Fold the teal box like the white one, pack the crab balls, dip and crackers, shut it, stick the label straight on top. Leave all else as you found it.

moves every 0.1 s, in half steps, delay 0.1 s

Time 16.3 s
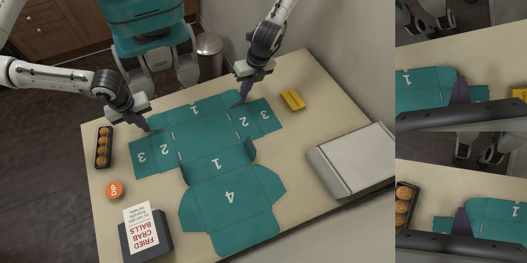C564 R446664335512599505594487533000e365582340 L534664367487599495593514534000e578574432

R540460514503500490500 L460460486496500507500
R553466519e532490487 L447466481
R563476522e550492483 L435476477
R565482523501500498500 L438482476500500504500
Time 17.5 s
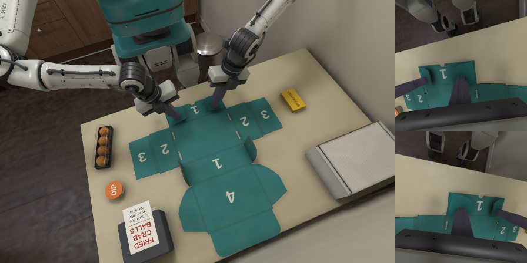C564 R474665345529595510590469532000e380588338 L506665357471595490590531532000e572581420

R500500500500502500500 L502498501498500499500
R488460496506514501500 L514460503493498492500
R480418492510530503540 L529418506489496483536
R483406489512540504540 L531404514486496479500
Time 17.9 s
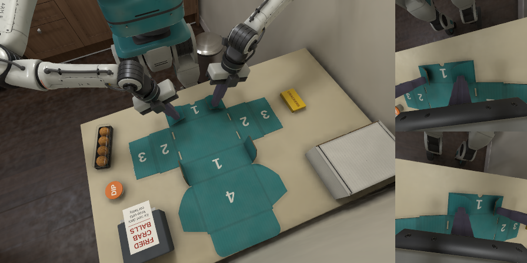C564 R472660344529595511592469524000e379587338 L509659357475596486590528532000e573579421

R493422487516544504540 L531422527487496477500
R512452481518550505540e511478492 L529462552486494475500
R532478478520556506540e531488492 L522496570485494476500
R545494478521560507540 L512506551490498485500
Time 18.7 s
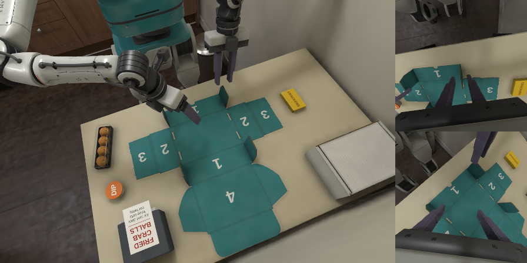C564 R485646335531594513574485434100e390582336 L516647370497596471594512533036e578572433

R553508476520564506500
R554516474518558505500
R552528473514548503500
R551552475508530502500
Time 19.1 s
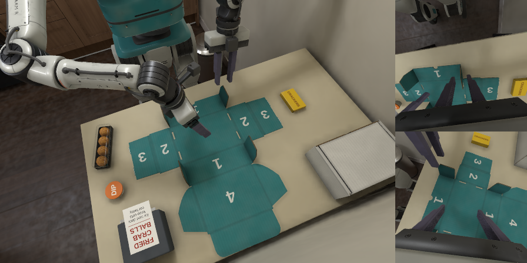C564 R497650330532594512539498408100e402585338 L516647370497596472594512533036e578572433

R548566478504514502500e557518521
R527546487
hold
R500500500
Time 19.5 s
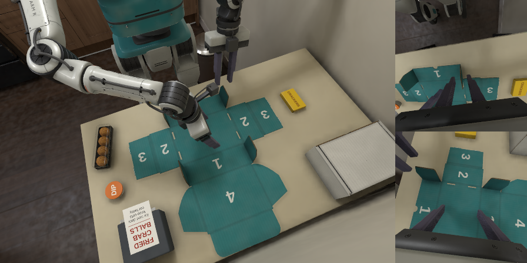C564 R503659327532594512534501406100e411587341 L516647370497596472594512533036e578572433

hold
R501504498 L501504498
R501524498 L503520495
R502542501 L503536490500500500464
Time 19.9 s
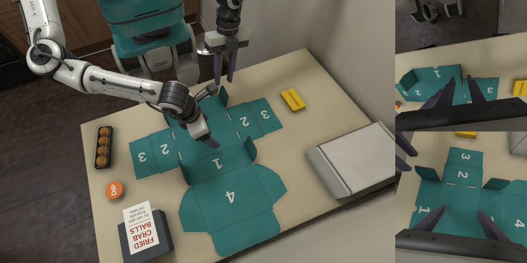C564 R504660326532594512534500406100e411587341 L516648370497596472594513533036e578572433

R502538501500502500500 L502544488
R502524501 L499544488
R500518500 L499528493
R499522502
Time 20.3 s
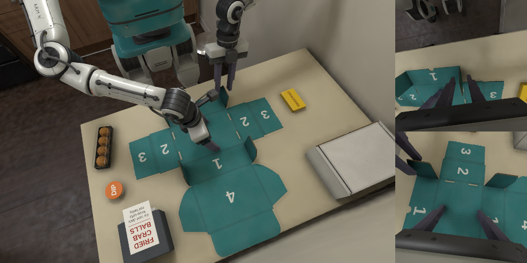C564 R504666327533594511533500406100e412591342 L516657367497596472594512533015e577576431

R499524502
hold
L501492489503500499500e498488486
L506484480509500500500
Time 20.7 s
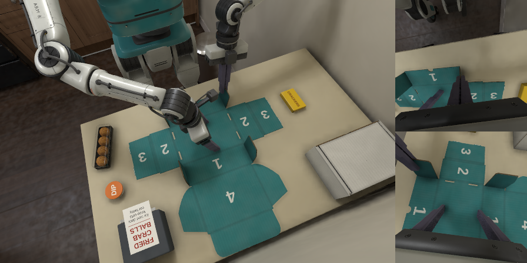C564 R504666327532594511533500406100e412591342 L516657367498596473594511533002e576576429

L510480469527502505500
L511476463537504511500
L511478458536504510500
L511482454523502508500
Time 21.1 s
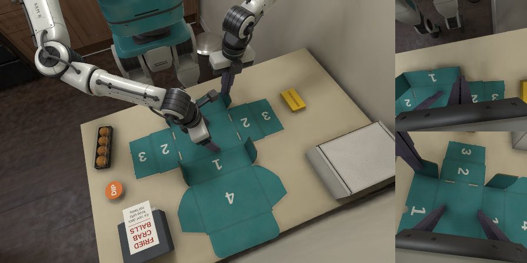C564 R504666326533594511532500405100e412591343 L518654363493600499594507533002e574572420

L511486449508500502500
L513490446495498497500
L514496439489496494500
L514502439489494494500
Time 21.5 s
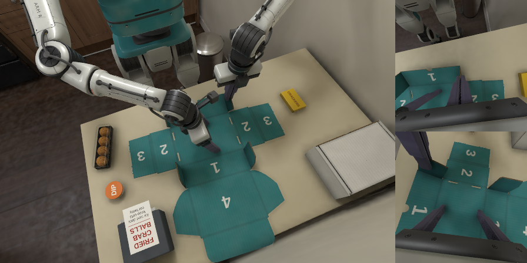C564 R504666325533594511533500405099e413591343 L520652355492599512595504531003e567572408

L515514438489494494500
L515524442490494493500
L514534448
R497516510 L512542455492494494500
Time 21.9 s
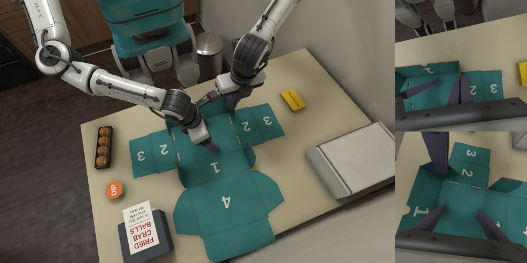C564 R504666326533594511533500405100e413591343 L523653346495599511595501531003e563573402

R497478510 L511546463
R498432508 L507548474
R500394500 L505540487
R498396508e484448478
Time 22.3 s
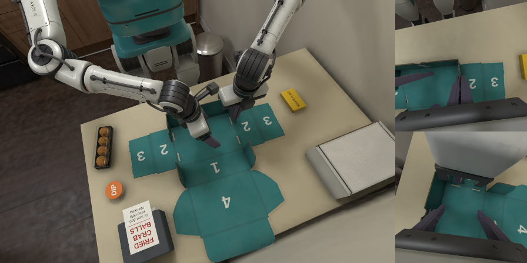C564 R504653327532594511533500406100e410586340 L524657340496599510595501532002e560575399

R495426536
R489462564
R481498576 L498526504
R478528572500500500460
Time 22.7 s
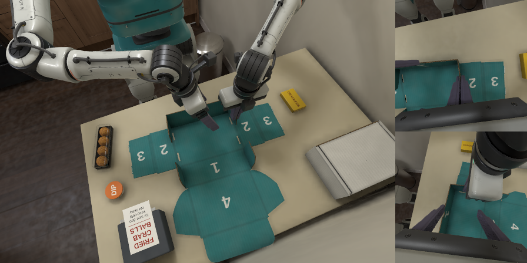C564 R501643339532594511533499405100e404582337 L524657340496599510595501532002e560575399

R482558552502498501460
R490572528502498501460
R496550512
R499518502501500498460
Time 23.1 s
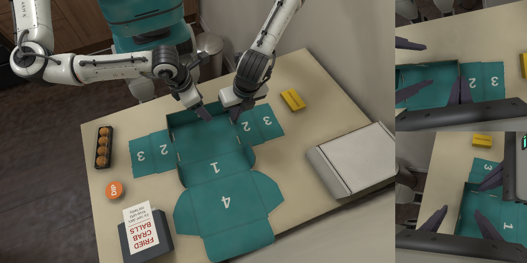C564 R498655347532594511533500406062e402588339 L524657340496599510595501532002e560575399

R501502498500500500460
R501502498500500500460
R502502496500500500460
R501500498502500501460
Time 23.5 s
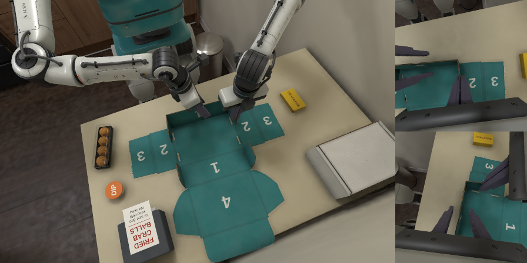C564 R498655347533594511533500406037e402589339 L524657340496599510595501532002e560575399

R501500498502500501474e501492498
hold
hold
hold
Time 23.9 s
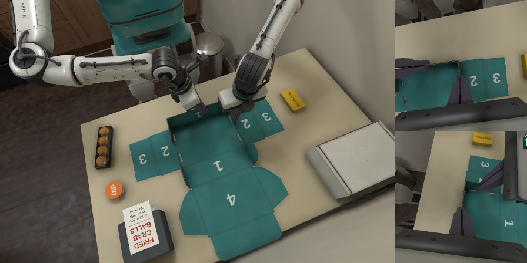C564 R498655346533594510533498406003e401588339 L524659340496599511595500533002e559575399

R500502504504500502500 L500500500500500500500
hold
R501502503
hold
L500500500500500500500
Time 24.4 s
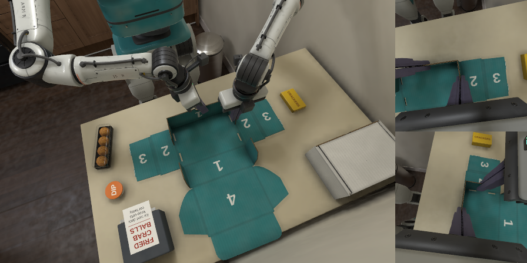C564 R499655347533594510533498406003e401587339 L524659340496599512595500532002e559576399

hold
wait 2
L500500500498500499540
R500504500 L500500500498500499540
R502506496 L499494497496496498540
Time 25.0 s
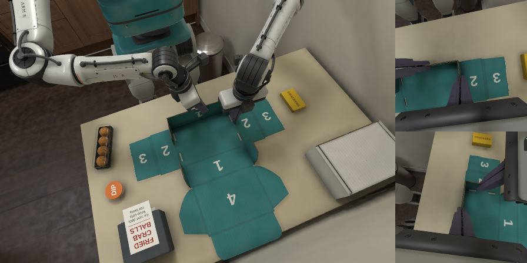C564 R499655347533594510533498406002e401587339 L524659340496599512595500532002e559576398

R501508494 L503462490491478495540
R501508494 L507432483491460495540
L513434471497446496540
L519454456500434496540
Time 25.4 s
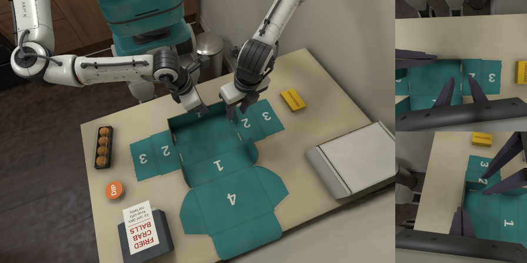C564 R499655346532594511533500406002e402588339 L526647337496600506583499556042e561571399

L521474443500426496540
L524484436497420496525e474488473
L526490437497418496500e469488468
L526494437498418495500
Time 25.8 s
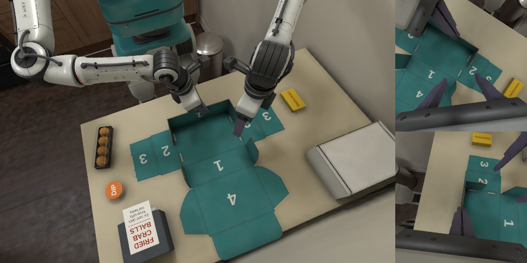C564 R499655346532594512533500406002e402588339 L530643325496600504544498590088e556569395

L524506436497420494500
L524518438497422494500
L520536449498432495500
L516554461497446496500
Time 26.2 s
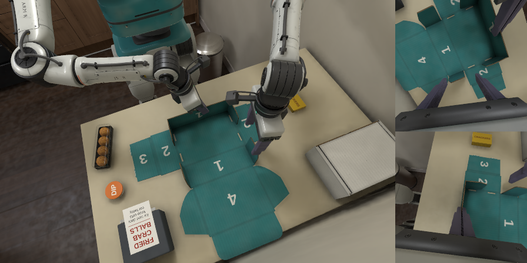C564 R499655346532594511533500406002e402588339 L535646311499600501480499598088e543571385

L509574478497470496500
L504578493498490499474
L501552498
hold
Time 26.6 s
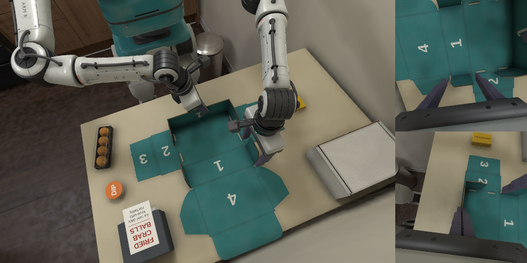C564 R499655346532594512533500406002e402588339 L537660309500600500466500594088e535578382

L501502498
hold
L500502500
hold
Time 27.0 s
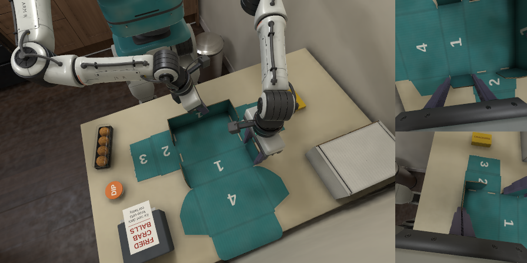C564 R499655346533594511533500406002e402588339 L537660308500600500467500594066e536578382

hold
L501502498500500500500
L500500500491500495500e540492519
L498496504481500492500
L498494508477500492500
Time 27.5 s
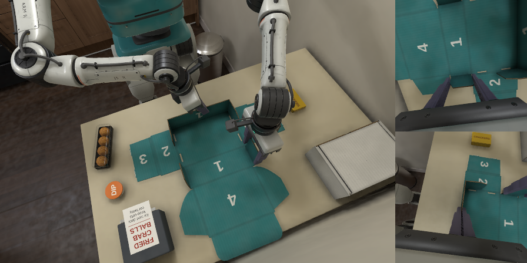C564 R499655346533594511533500406002e402588339 L536660308503600494467506594066e539577384

L497492510472500492500
L494492511469500490500
L494492511467500490500
L492492511467502490500
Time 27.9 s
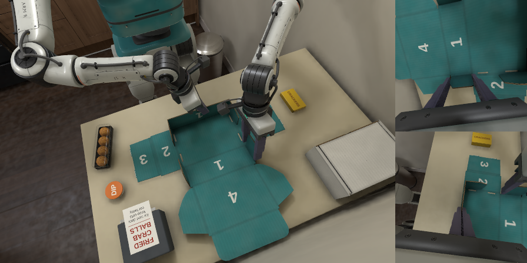C564 R499655346533594511534500406002e402588339 L536658311512594469468533589066e558575398

L491494513467502490500
L490494515469502490500e529500535
L490494515477502492500e520502526
L486494518488502496516e511506517
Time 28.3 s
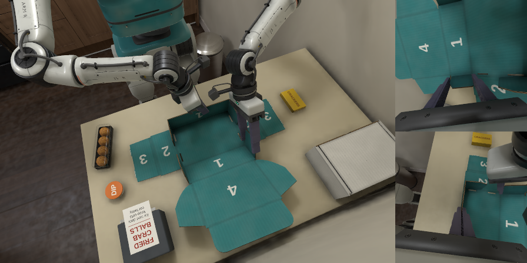C564 R499655346533594512533500406002e402588339 L535656313519583447473556578066e565576405

L484498526509502505500e504494505
L483498532528502512524e501474494
R503508490 L481494537537502515500
L480490539540502514500
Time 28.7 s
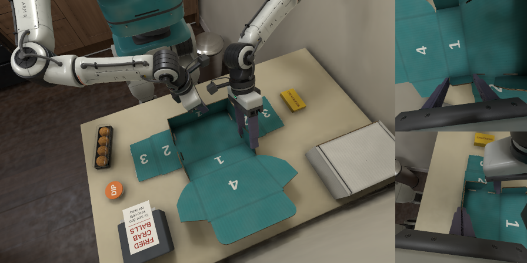C564 R499655347532594513535501406002e402588339 L532655319515590458470544585091e565573405

L487486534538500513500
L486490536538500513497
L485494537536502512500
L487496538535502511500
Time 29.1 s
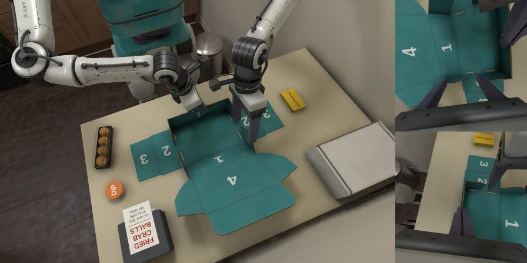C564 R499655347532594513535501406002e402588339 L530650325506598482468520593091e562569401

L487500538533500510500
L488504536528500510483
L489508535519500508500
L491512529
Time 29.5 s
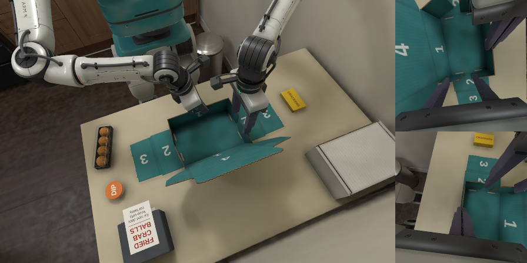C564 R499655347532594513535501406002e402588339 L527648330501600497467504594072e561568399

L494516524506500501500
L494518520
L493522517
L495524513
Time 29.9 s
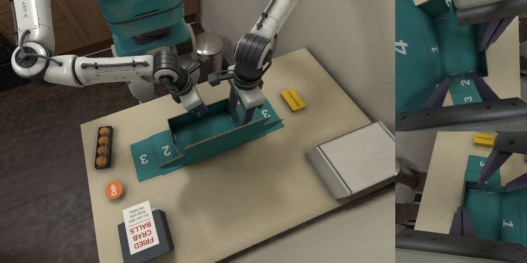C564 R499655346532594513535501406002e402588339 L526649335501600498467502594071e562569401

L499522506
hold
hold
R501502498500500500500
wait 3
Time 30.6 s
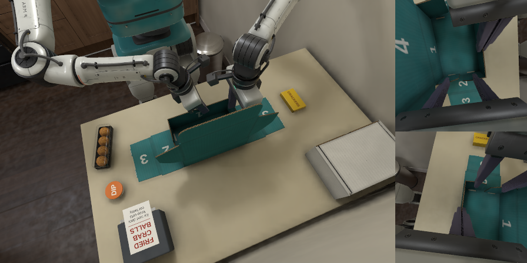C564 R499655346533594512535500406002e402588339 L525650336501600498467502594071e562569401

R502502496500500500540 L503518504
R502496496500506500540 L503520506504498502500
R499464488498524495540 L506522510504496502500
R493432478495546488540 L505522512
R475440471491562482529
R457470462491572479500
